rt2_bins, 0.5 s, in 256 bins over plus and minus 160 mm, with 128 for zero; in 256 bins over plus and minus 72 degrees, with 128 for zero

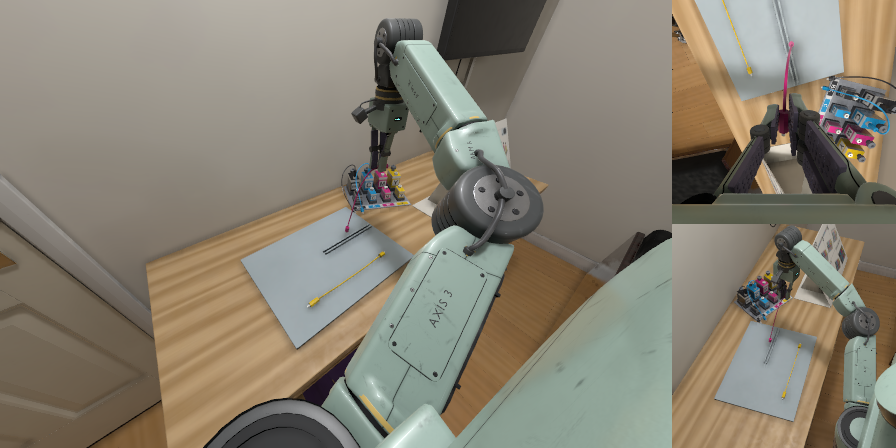R 631 -427 265, 0 0 -100, 99 -15 0, 11. Base. Head -32 41. Camera 228 -44 531, 64 -39 -66, -52 -85 0

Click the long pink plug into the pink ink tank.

0 141 130 109 137 121 132 240 128 128 128 128 128
